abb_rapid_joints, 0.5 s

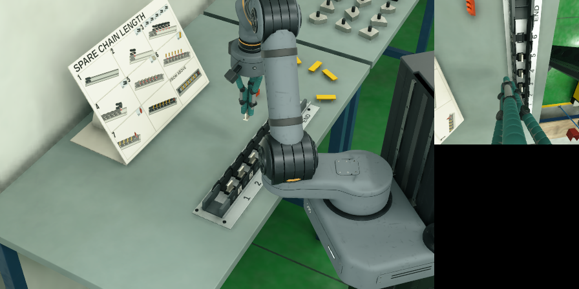R joints 18 78 27 99 -16 64 -16, 175 -419 109, 1 0 -100, -99 13 -1, 6. Torso joints 716. Base. Camera 639 940 1272, -20 -72 -67, -96 27 0
MoveAbsJ [18.1,77.8,27.3,98.6,-16.3,63.6,-16.1], vmax, fine, tool0;
g_MoveTo 5.6;
Set_torso [715.9];
Set_base [0.0,0.0,0.0];

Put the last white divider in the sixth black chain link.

MoveAbsJ [30.2,79.7,35.5,92.9,-15.7,60.6,-22.1], vmax, fine, tool0;
g_MoveTo 0.0;
Set_base [-0.1,-0.1,0.0];
